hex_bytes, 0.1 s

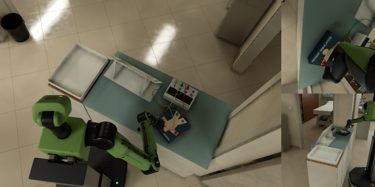R 209 1568 404, 76 43 -49, 4 73 69, 10, tips 17 29 106, 17 65 108, 6 43 74, -10 40 66. Base. Camera 2526, 3 92 39, 100 -3 0

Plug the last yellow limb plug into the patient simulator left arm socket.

7BC8647C47D18C595EE56800800800800800800800800800800800800800800800
